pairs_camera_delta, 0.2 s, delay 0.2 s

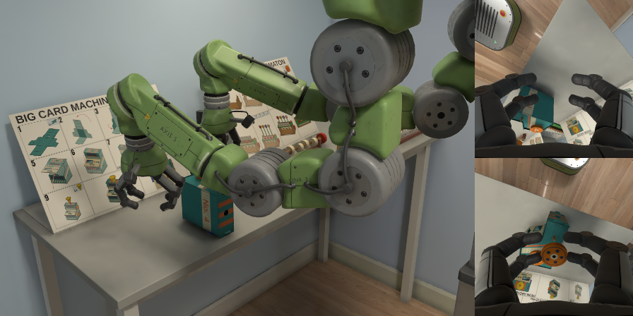R -42 21 1170, 3 93 37, -44 35 -83, 28, tips 18 -23 130, 18 21 129, -18 27 130, -18 -27 130. L -183 101 1061, 6 85 52, -98 -5 19, 48, tips 19 32 131, 18 -32 130, -18 -31 130, -18 32 131. Base. Camera 1426, -3 -93 -37

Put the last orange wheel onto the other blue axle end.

R: position x=-1 y=+36 z=+15 rotation rx=+0.4 ry=+0.4 rz=+0.4 grip=-1 thumb thumb_x=+0 thumb_y=-1 thumb_z=+0 index index_x=+0 index_y=+0 index_z=+0 middle middle_x=+0 middle_y=-6 middle_z=-2 ring ring_x=+0 ring_y=+6 ring_z=-2 | L: position x=+0 y=+0 z=+0 grip=-1 index index_x=+0 index_y=-1 index_z=+1 middle middle_x=+0 middle_y=+0 middle_z=+0 ring ring_x=+0 ring_y=+0 ring_z=-1 | base forward=+0 left=+0 turn_left=+0.0
